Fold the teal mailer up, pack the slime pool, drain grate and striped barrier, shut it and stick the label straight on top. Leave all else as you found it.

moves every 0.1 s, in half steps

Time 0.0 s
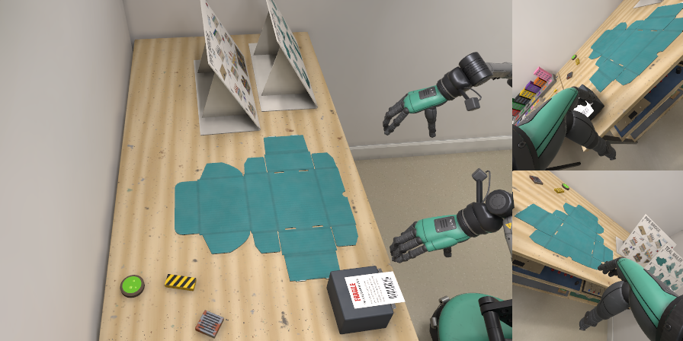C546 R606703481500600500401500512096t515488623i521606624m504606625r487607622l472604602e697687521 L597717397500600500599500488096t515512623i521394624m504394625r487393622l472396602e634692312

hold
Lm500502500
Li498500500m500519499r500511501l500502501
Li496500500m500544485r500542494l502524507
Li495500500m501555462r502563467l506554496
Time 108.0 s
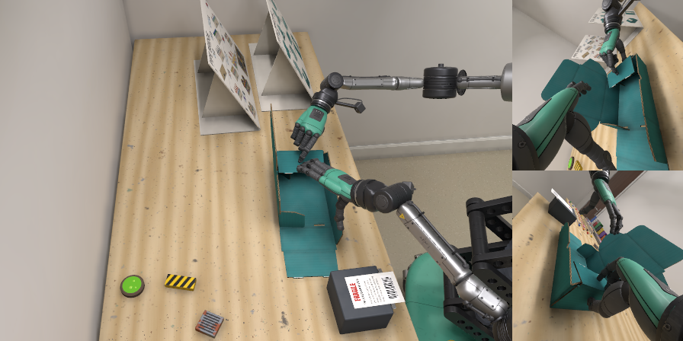C546 R538730485466588466471456415022t515524624i514578625m507544570r490541562l479539557e640703533 L544714431458590512545532416096t515536606i521370607m504370608r487370604l469376584e622692338

L500492491523478479500
L500496491523478479500
L502496490523478479500
L503500492523478479500
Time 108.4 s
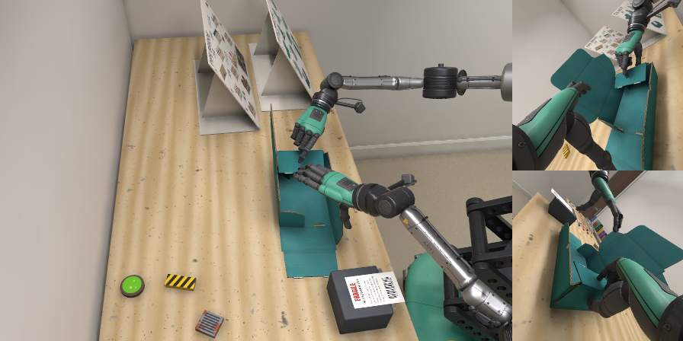C546 R538730485466588466471456415022t515524624i514578625m507544570r490541562l479539557e640703533 L545713429469593521562537431096t515536606i521370607m504370608r487370604l469376584e624692336

L503500492523478479500
L504500489523478479500
L504502489523480479500
L504504489523480479500
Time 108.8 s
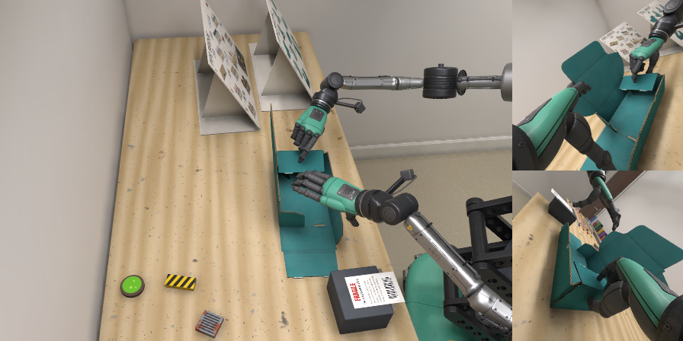C546 R538730485466588466471456415022t515524624i514578625m507544570r490541562l479539557e640703533 L546713428478592534577537448096t515536606i521370607m504370608r487370604l469376584e627693334

L504506491522478478500
L504506491522478478500
L503508492523478479500e513492489
L502510490523478479500
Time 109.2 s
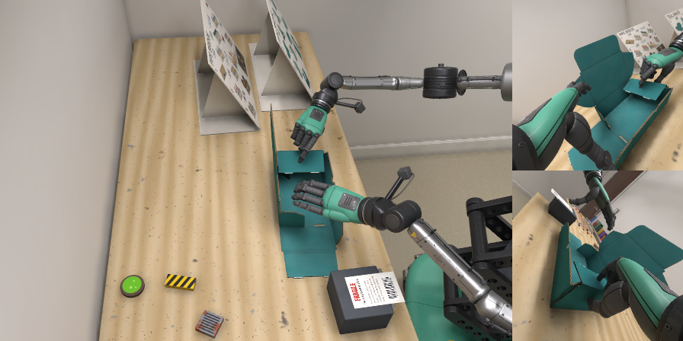C546 R538730485466588466471456415022t515524624i514578625m507544570r490541562l479539557e640703533 L548714426486588546589532468096t515536606i521370607m504370608r487370604l469376584e630692331

L502512490523478479500
L504518491523480479500
L504524491523480479500
L503530492525478479500
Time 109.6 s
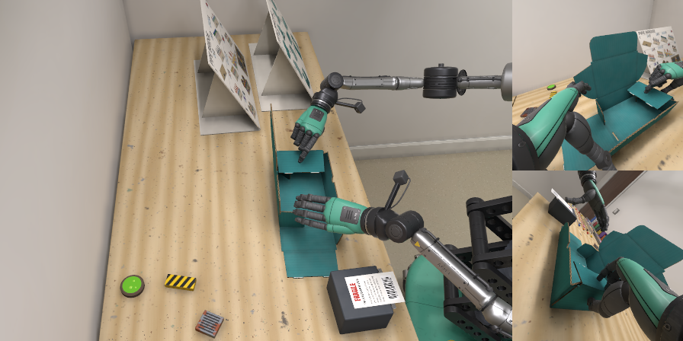C546 R538730485466588466471456415022t515524624i514578625m507544570r490541562l479539557e640703533 L549718424490580559597522487096t515536606i521370607m504370608r487370604l469376584e633692329

L503536492524478477500
L504542494522478478500
L502542495522480480500
L500538496521482483500
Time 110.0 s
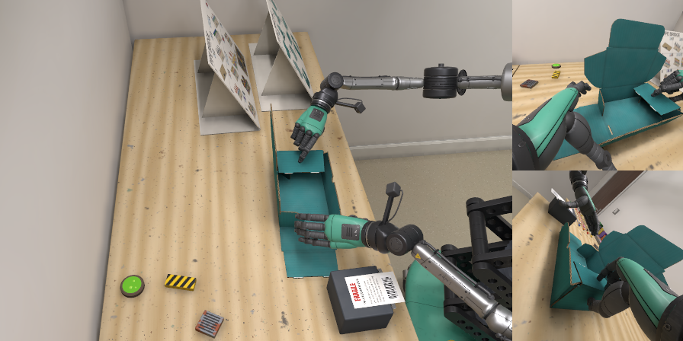C546 R538730485466588466471456415022t515524624i514578625m507544570r490541562l479539557e640703533 L550725423492571570600508504096t515536606i521370607m504370608r487370604l469376584e636693328

L500530496515486486500
L499520498511490490500
L500512500506494495500
L498508501503496496500
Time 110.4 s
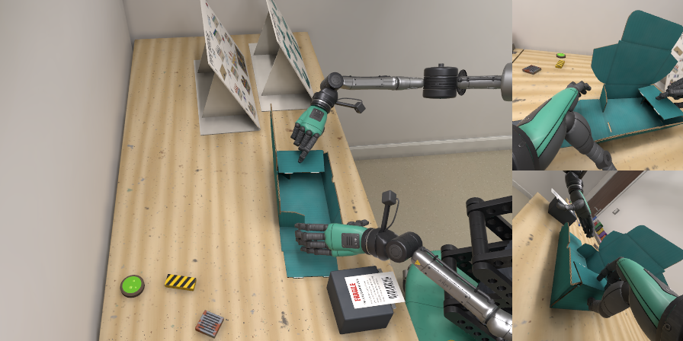C546 R538730485466588466471456415022t515524624i514578625m507544570r490541562l479539557e640703533 L550729423491566575599501511096t515536606i521370607m504370608r487370604l469376584e637695328

hold
hold
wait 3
L500500500
hold
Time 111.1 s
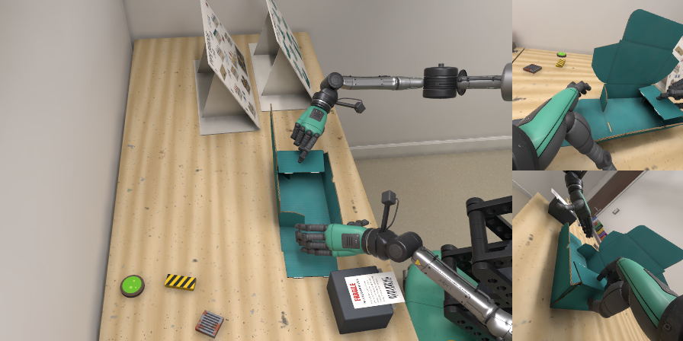C546 R538730485466588466471456415022t515524624i514578625m507544570r490541562l479539557e640703533 L550729423491566575599500512096t515536606i521370607m504370608r487370604l469376584e637695328

L498500501
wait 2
Li503504505m500504506r497504506l494501501
Li504496498r497502504l492501501
Li504494496m500504506r497500502
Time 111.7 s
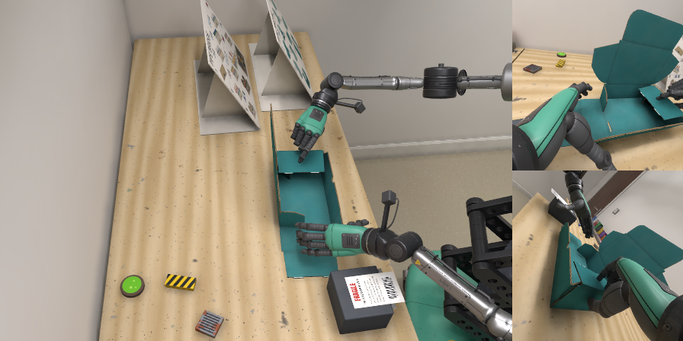C546 R538730485466588466471456415022t515524624i514578625m507544570r490541562l479539557e640703533 L550729423491566575599500512096t515536606i524369608m504373613r485372609l463376585e637695328

Li502491493m500501503r499496498
Lm500499502r499495498
Li501496497m500497501
Li501496497m500496500r499496498
Lm500495499r500496497
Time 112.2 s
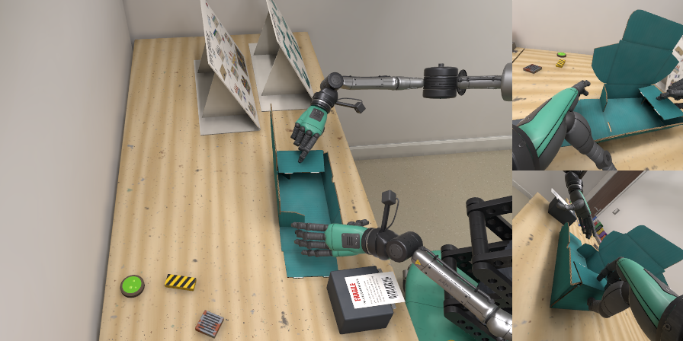C546 R538730485466588466471456415022t515524624i514578625m507544570r490541562l479539557e640703533 L550729423491566575599500512096t515536606i527359600m504370616r483365605l462377585e637695328

Li500498498m500495498r500496497
Lm500495498r500496498
Lm500495499r500497498
Lm500496499r500497498
L498504501m500496498r500497497
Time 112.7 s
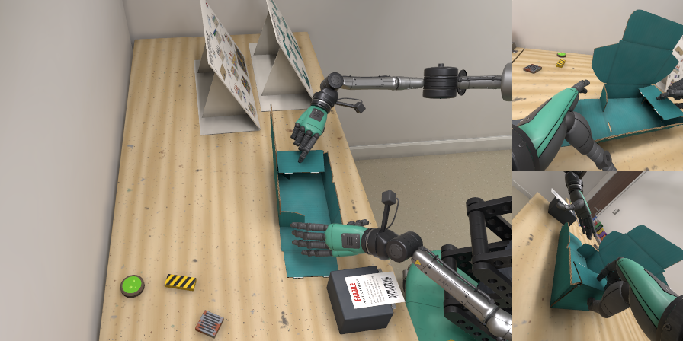C546 R538730485466588466471456415022t515524624i514578625m507544570r490541562l479539557e640703533 L550729423491566575599500512096t515536606i526358599m504362613r483360602l462377585e637695328

L496524504m500495497
L493542508502500499500
L481542512m500496498
L470528512504500500500m500496498
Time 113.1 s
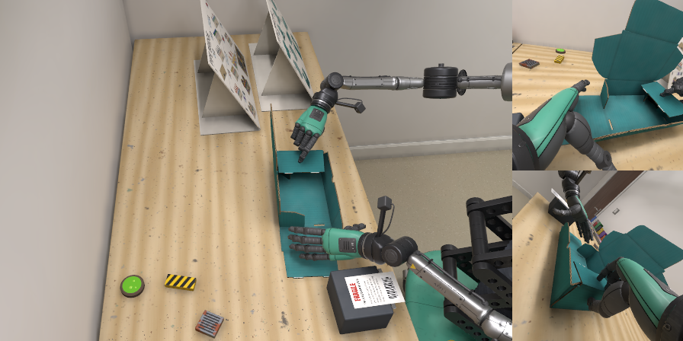C546 R538730485466588466471456415022t515524624i514578625m507544570r490541562l479539557e640703533 L549735424491565575599500511096t515536606i526358599m504357610r483357600l461377585e636699330

L462514517m500496498
L460508518504500500500m500497498
L470504524507500501500
L485504528507500501500
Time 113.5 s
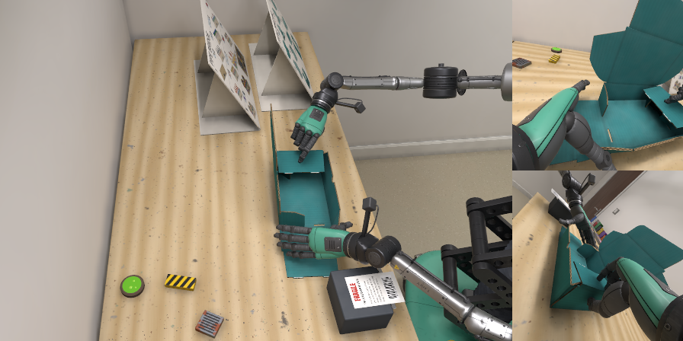C546 R538730485466588466471456415022t515524624i514578625m507544570r490541562l479539557e640703533 L542737428492562578599500511096t515536606i526358599m504352608r483357600l461377585e632704335

L493502530507498501500
L494502532509498500500
L494502532509500500500e490516516
L494504528507500501500e491512513
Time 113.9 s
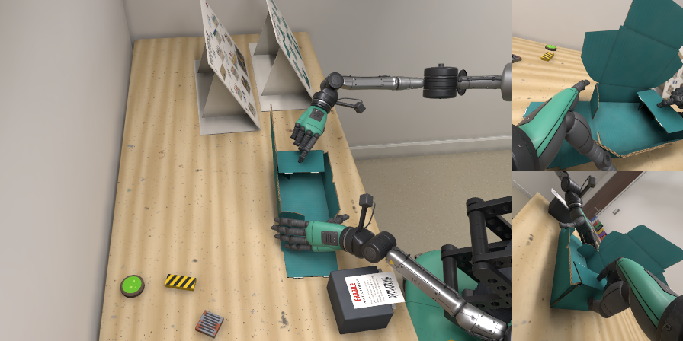C546 R538730485466588466471456415022t515524624i514578625m507544570r490541562l479539557e640703533 L541737434491557582599500511096t515536606i526358599m504352608r483357600l461377585e630708339

L489502519505500502500
L484502512504498500500
L485502514504498500500
R501518502 L490502521504500500500
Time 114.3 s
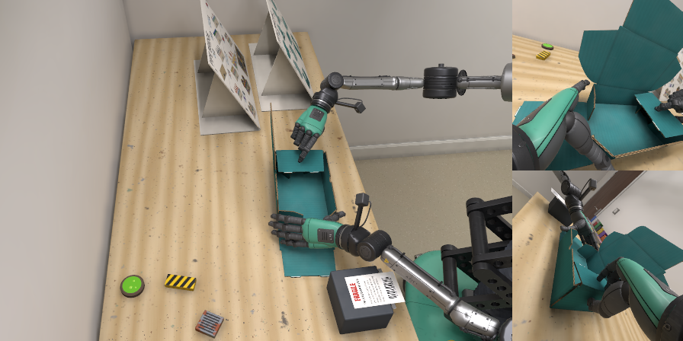C546 R538730486466588467471456415023t515523624i514577625m507544570r490541562l479539557e640703533 L539737437491554584599500511096t513536606i526358599m504352608r483357600l461377585e629709341

L495502525504500500500
L495500527504498500500
Ri502490499
Rt504506499 L497500513
